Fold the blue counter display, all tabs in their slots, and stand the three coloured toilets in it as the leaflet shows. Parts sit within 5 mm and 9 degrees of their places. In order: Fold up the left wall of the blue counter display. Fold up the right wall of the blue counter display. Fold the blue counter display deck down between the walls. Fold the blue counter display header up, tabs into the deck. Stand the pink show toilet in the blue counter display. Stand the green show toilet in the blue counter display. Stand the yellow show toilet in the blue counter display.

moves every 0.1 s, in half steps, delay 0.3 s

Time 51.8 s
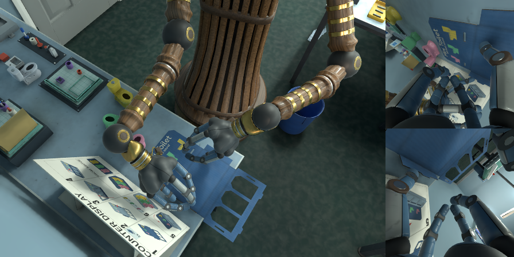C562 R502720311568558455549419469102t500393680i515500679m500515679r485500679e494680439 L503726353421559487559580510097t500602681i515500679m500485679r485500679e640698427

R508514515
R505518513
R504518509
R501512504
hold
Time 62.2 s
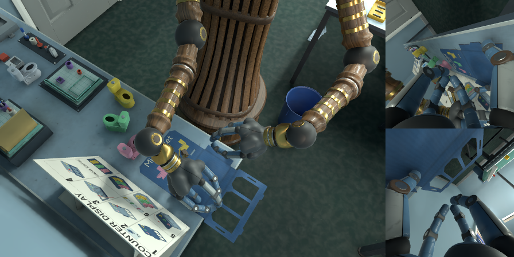C562 R522726310567559455550420467096t500399682i515500679m500515679r485500679e504683442 L526725362421558520556582487103t500609679i515500679m500485679r486500679e651691425

hold
R503516503 L495498497
R503520503
L495496497
L495494497
L497492497
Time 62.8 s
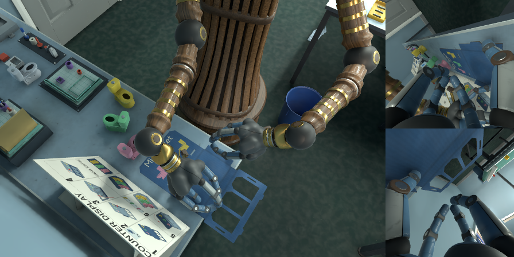C562 R521726310567560455550420467095t500400682i515500679m500515679r485500679e503682442 L526725361421558520557581488104t500610679i515500679m500485679r486500679e650691425

L497492497
L497490497
L495490497
hold
hold
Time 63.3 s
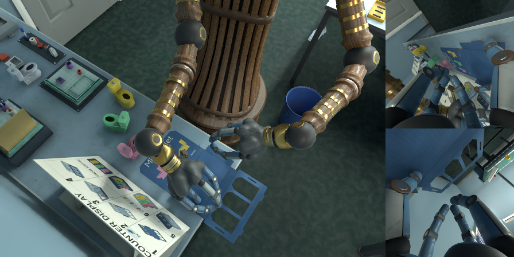C562 R521726310566560456550420467094t500401682i515500679m500515679r485500679e503682441 L526724361421558520556582488107t500612678i515500679m500485679r486500679e650691424

hold
L499494496
L499492494494504501500
L498492492
L497492495
